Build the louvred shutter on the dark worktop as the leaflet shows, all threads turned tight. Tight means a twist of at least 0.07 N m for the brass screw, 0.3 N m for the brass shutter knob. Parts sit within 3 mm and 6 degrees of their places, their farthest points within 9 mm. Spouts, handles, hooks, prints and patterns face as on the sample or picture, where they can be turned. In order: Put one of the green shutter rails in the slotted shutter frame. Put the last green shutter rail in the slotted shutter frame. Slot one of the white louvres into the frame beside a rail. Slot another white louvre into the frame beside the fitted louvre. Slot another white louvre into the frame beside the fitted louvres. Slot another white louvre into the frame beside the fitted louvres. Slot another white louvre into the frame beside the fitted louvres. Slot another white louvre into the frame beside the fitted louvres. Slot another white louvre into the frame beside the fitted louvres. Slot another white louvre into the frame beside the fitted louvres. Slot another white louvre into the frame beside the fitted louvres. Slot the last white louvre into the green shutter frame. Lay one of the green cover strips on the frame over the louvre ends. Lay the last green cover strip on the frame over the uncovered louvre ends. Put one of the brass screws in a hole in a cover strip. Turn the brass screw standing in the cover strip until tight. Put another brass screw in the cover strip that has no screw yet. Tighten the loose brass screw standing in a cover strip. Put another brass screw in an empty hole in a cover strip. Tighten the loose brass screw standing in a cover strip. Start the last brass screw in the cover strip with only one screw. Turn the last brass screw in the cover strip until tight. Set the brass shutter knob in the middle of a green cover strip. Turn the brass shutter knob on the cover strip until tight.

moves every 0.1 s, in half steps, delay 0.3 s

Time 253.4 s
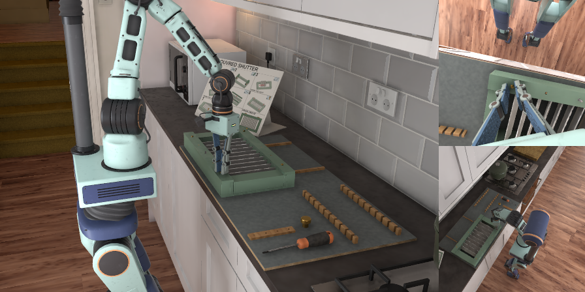C521 R502650606500600500416500554016e443516611

R502500501502392501500
R500500500501390503500
R500500500500390500500
R499500502500392500500
R498500499502392501500
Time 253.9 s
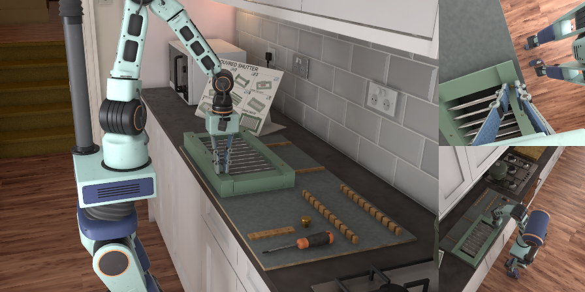C521 R502650606500600500411500454016e445514601

R500500500502392501500
R500500500502390501500
R500500500500390500500
R500500500500390500500
R500500500501392503500
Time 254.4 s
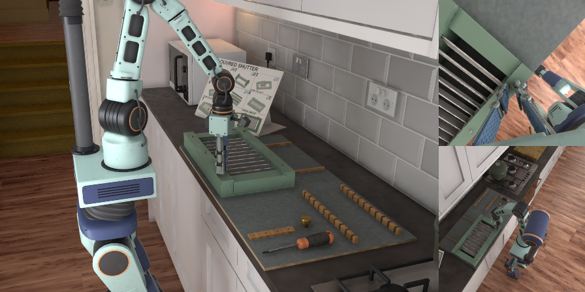C521 R502650606500600500494500400016e446513596

R500500500501392503500
R500502500500390500500
R500500500500390500500e498500499
R500500500502390501500
R500500500502390501500
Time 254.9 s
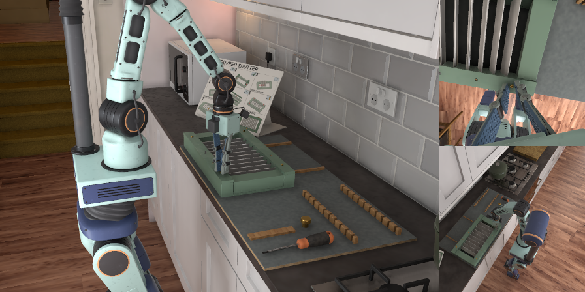C521 R502650606499600500583501444016e447513594

R500500500502392501500
R500500500500390500500
R500502500500390500500
R500502500502390501500
R500506500502390501500
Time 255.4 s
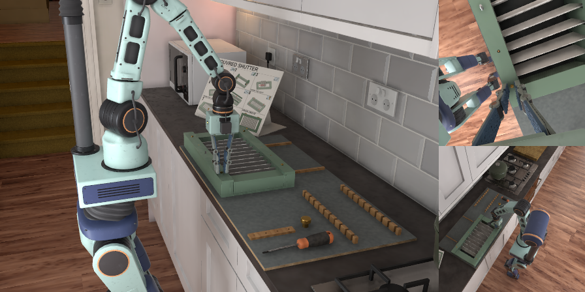C521 R502650606499600500590501543016e447513593

R500506500502404501500
R500504500500426500500
R498504499500452500484
R497502501500478500500
hold
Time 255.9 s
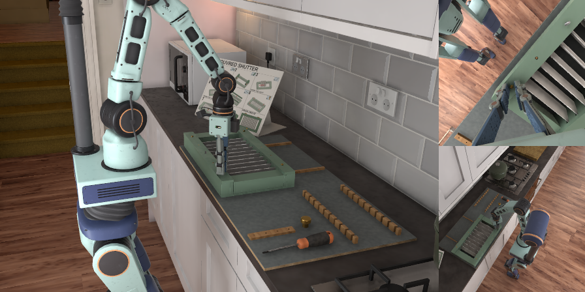C521 R503651606499600500516500599016e449513592

hold
hold
hold
R498502499500514500500
R498502499500534500500
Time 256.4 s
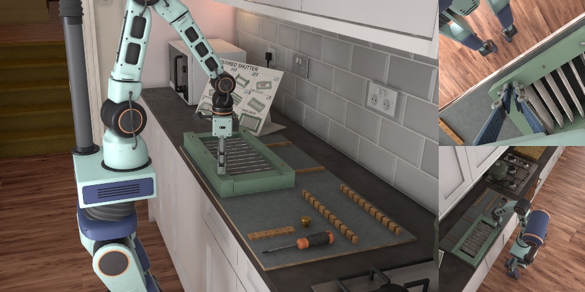C521 R502651606500600500500500600008e449513591

R498502499500562500500
R498502499500590500500
R498502499500606500500e500500513
R498502499498610499500
R500502500497610501500
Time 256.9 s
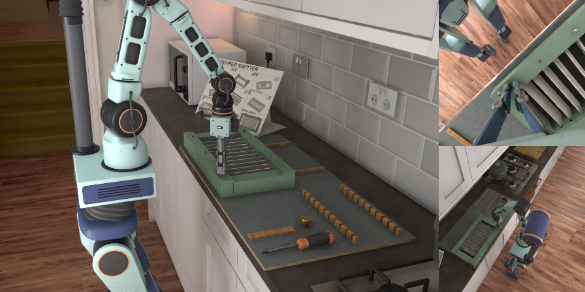C521 R502651606500600500534500594007e448513592

R500502500500610500500
R498502499498612499500
R500502500497610501500
R500502500497610501500
R500502500497610501500
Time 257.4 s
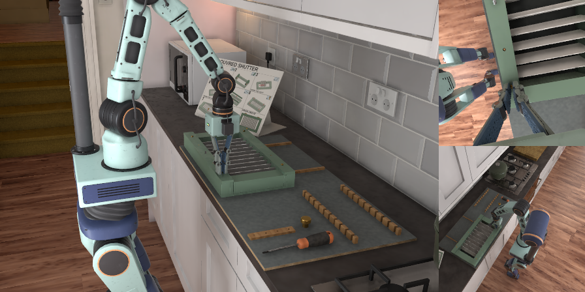C521 R502651606500600500598500519007e448513594

R500502500499612502500
R500502500499614502500
R500502500499610502500e498504521
R500504500499612502500
R500504500497612501500
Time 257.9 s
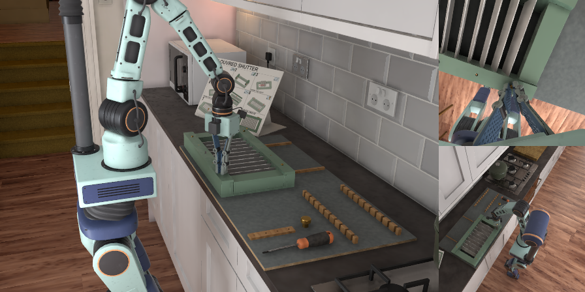C521 R502651606500600500566500425007e447513596

R500504500498610499500
R500504500498612499500
R500504500498612499500
R500504500498612499500
R500504500500612500500e495508536
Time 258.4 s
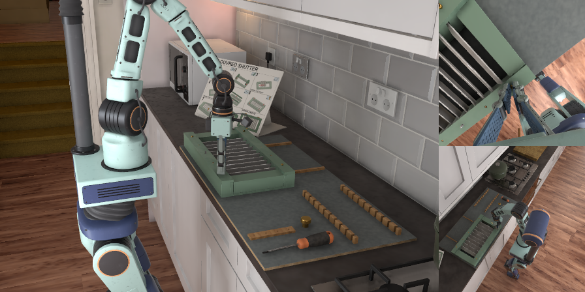C521 R502651606500600500469500405007e446514601

R501504498500612500500
R501504498498612499500
R501504498498614499500
R500504496498612499500
R500504496497600501500
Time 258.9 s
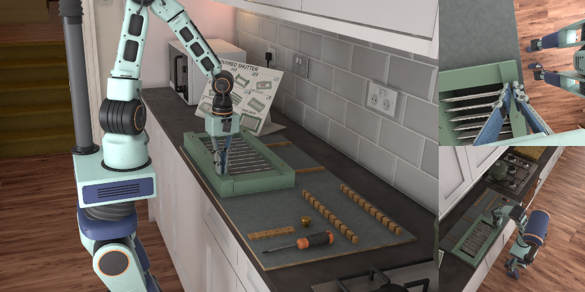C521 R502651606500600500402500478007e444516609

R499504497497580501500
R499504497498550499500
R499504497498524499500
hold
hold
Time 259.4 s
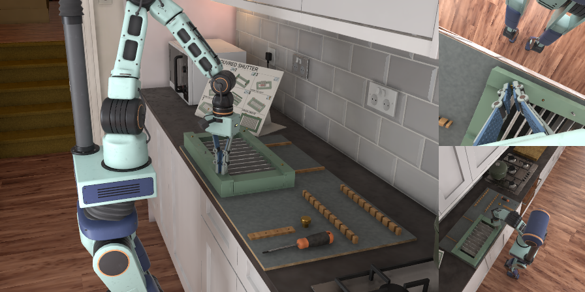C521 R502651606499600500420499560008e442519619

R499504497500550500500e496518538
R499504497500590500500
R500504500498566499500
R500504500497526501500
hold
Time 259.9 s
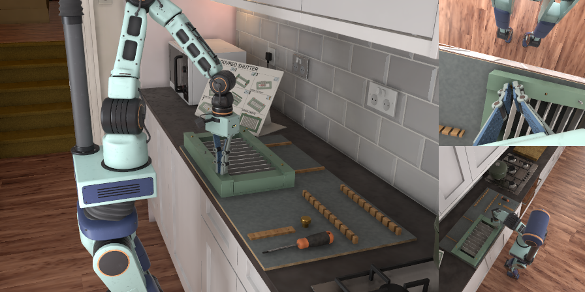C521 R502651606500600501448499586008e441522626

hold
R501504498500550500500
R501504498498590499500
R501504498498570499500
hold
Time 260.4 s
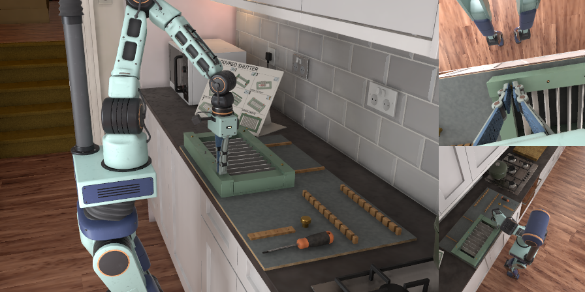C521 R502651606499600500462500592007e440525630

R503504499500506500500
hold
R503504499500502500510
hold
hold
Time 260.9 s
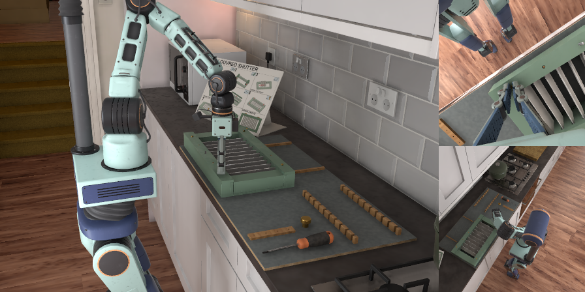C521 R502651606499600500501500600007e439529636

hold
R500504500
R500496500
R501486498500498500528
R505474494500490500500
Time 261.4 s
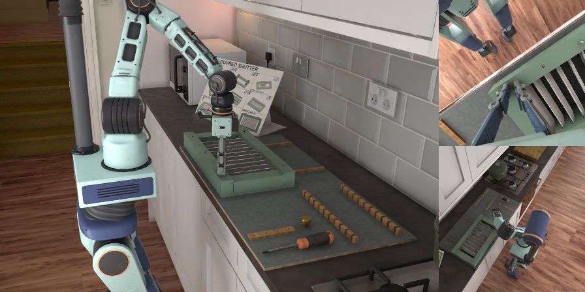C521 R502651606500600500502500600016e439529636

R513468489500482500500
R523472478500468500500
R532478469499454502500
R539490459499442502500
R543498455500434500500
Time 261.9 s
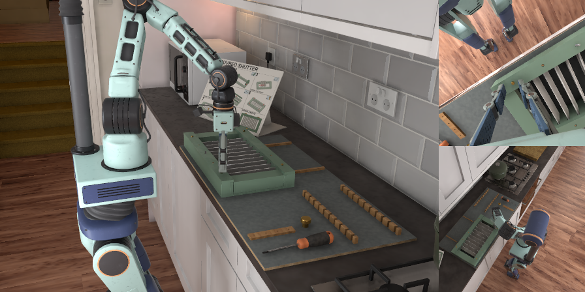C521 R504645604500600500492500600046e438526632

R546502454500430500500
R547502452500430500500
R546502454500432500500
R546502454501432498500
R544502453501430498500
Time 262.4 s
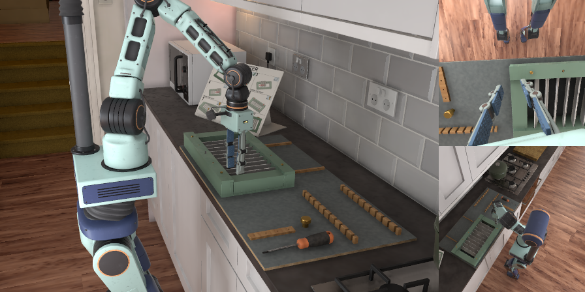C521 R517644591499600500433500574045e453522619

R544502453500430500500
R546502454500432500500
R547502452500430500500
R544502453500430500500
R544502453500432500500
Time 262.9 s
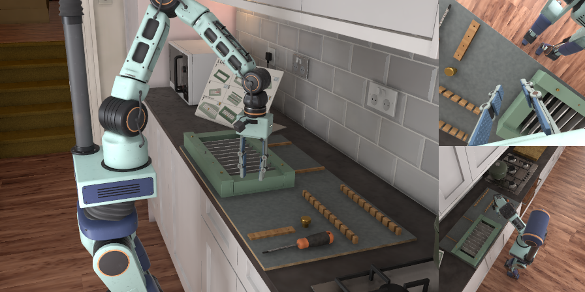C521 R528644580499600500403499523045e466523609

R546502454500432500500
R547502452501430498500
R544502453503430499500e539518468
R544502453500430500500
R546502454500432500500
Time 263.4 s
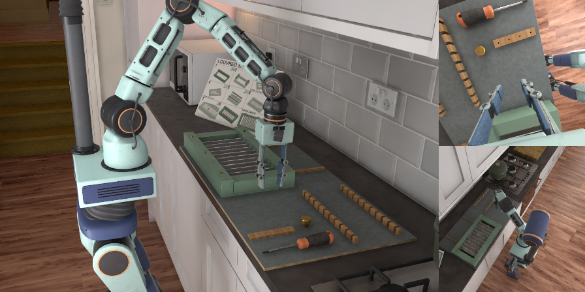C521 R541645567499600500409499459045e478526600

R546502454501432498500
R544504453501434498500
R542506458500436500500
R533518467500448500500
R524530474501462498500
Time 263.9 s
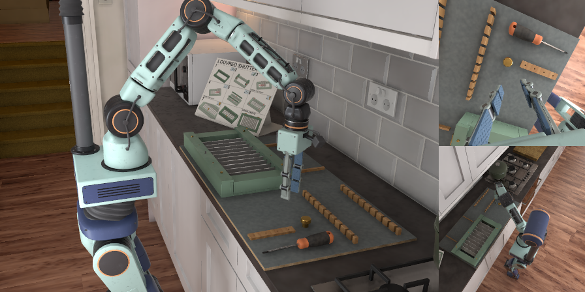C521 R554645554499600500453500412045e488532589

R514536485501478498500
R508536493498490499500
R501530498
R500518500
R500508500501500498500
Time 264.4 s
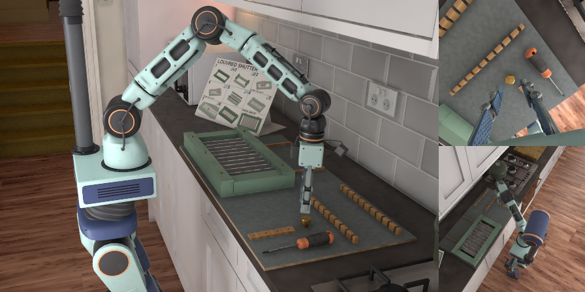C521 R561652546499600500488500401045e495539583

hold
hold
hold
R500502500500500500493
R502506501
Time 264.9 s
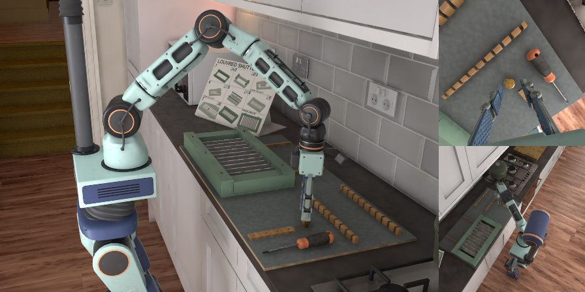C521 R561655546500600500489500401045e496539583

R503514504
R503520504
R503522504
R503520504
R503514504
R504510502500500500462
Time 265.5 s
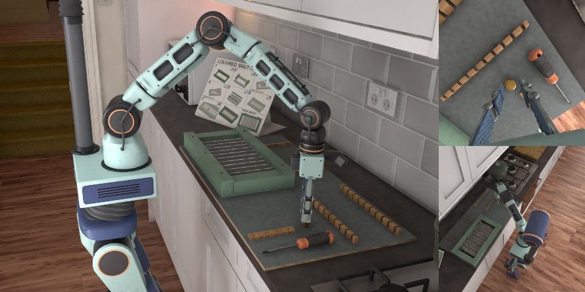C521 R561659547500600500489500401038e498541583

hold
hold
hold
hold
hold
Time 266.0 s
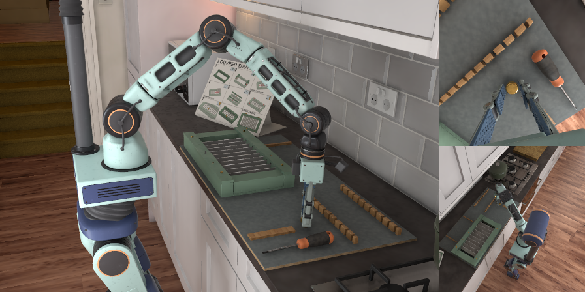C521 R562662548499600500489500401029e499543583

R500498500
R500490500
R500478500
R500458500
R499438502
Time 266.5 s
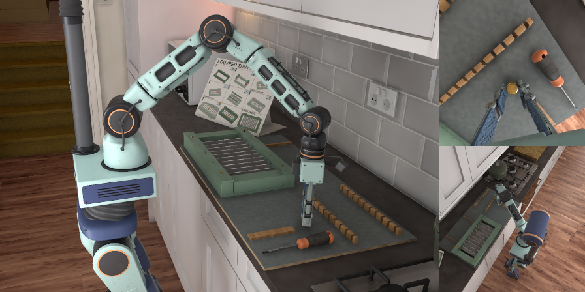C521 R562661548500600500489500401028e499542583

R495426506500496500500
R489428512500488500500
R478442529500474500500e460464517
R466460548499460502500
R453478566499444502500
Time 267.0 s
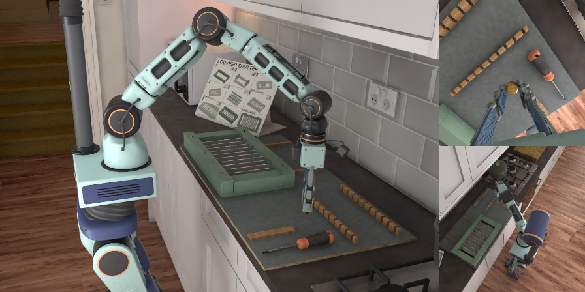C521 R561647549500600500491500400028e491534584

R443490576501432503500
R439498583502428501500
R438498585502426501500
R439498583501428503500
R439498583501428503500
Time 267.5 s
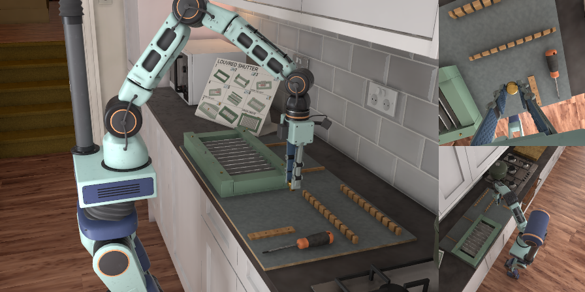C521 R548639567501600499546499411028e475523588

R439498583501428503500
R439498583502426501500
R439498583502428501500
R439498583501428503500
R439498583501428503500
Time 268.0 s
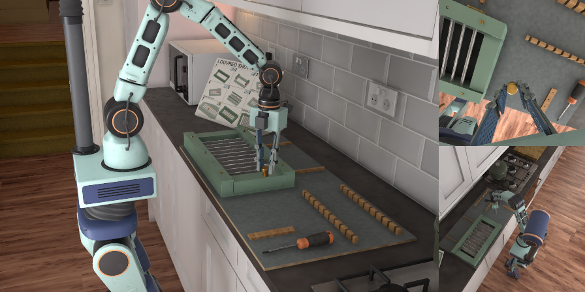C521 R531639590500600499592499462028e460516589

R440498582502428501500
R440496582502428501500
R440496582501428503500
R439498583501428503500
R439498583502428501500
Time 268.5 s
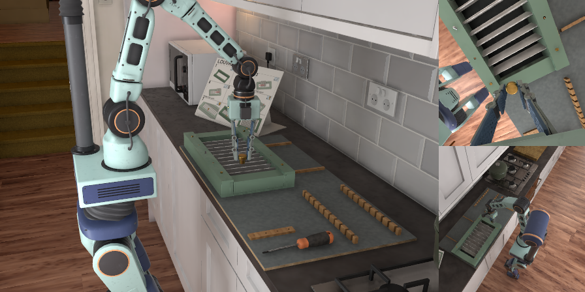C521 R515638610501600499597500523028e449513590

R440498582502428501500
R441498580502428501500
R445502577501434503500
R452506567501442503500
R466514548502458501500
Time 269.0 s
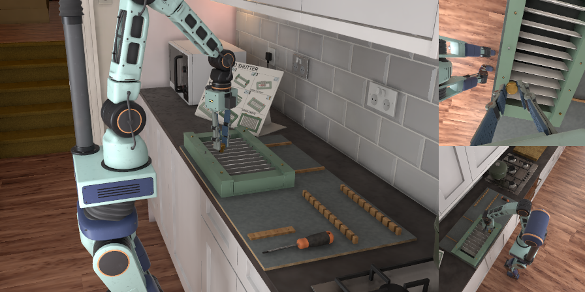C521 R498638633501600499560500580028e444512592

R477518531502474501500
R488516514502488501500
R498510504502496501500
hold
R501502498
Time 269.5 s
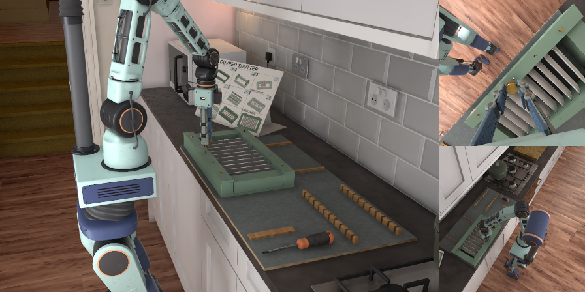C521 R488641647500600499522501598028e446513596

hold
hold
R500502500
R499506502
R500512504
R500514504
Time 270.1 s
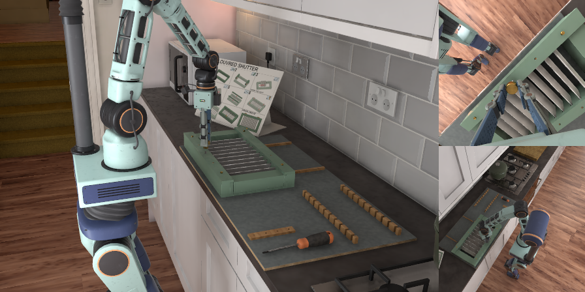C521 R488642647500600500521500598028e447513596

R500514504
R499514502
R500510500
R500506500
hold
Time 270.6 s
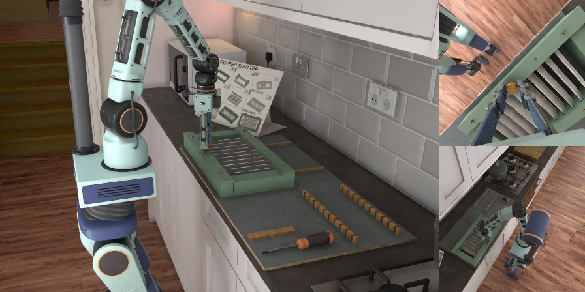C521 R488645648500600500521500598028e449514599

hold
R500502500498518499500
R500502500498540499500
R500502500500564500500
R500502500500580500500
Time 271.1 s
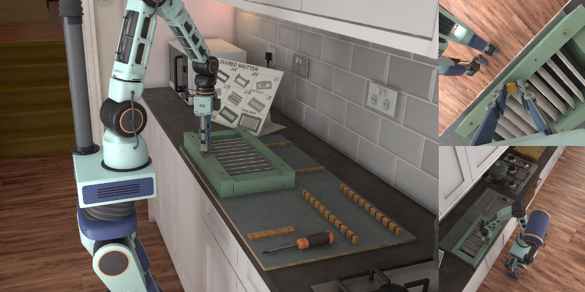C521 R488646648500600500523500597028e449514599

R500502500498586499500
R500502500498586499500
R500502500500570500500
R501502498500550500510
R500500500500528500507
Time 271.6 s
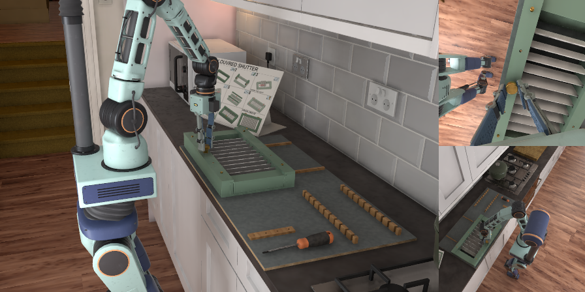C521 R488646648500600500583500556028e448514600

hold
hold
R501500498
hold
hold
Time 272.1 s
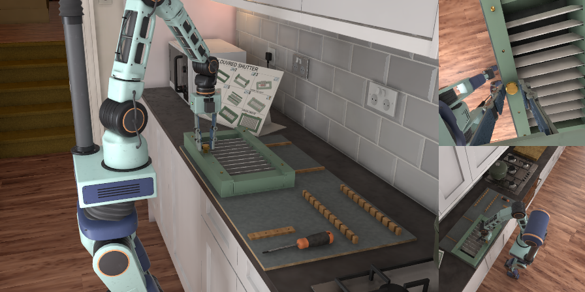C521 R488647648500600500594500535035e448514600

hold
R504500502
R507500504
R502500514
R494502524
R486502518
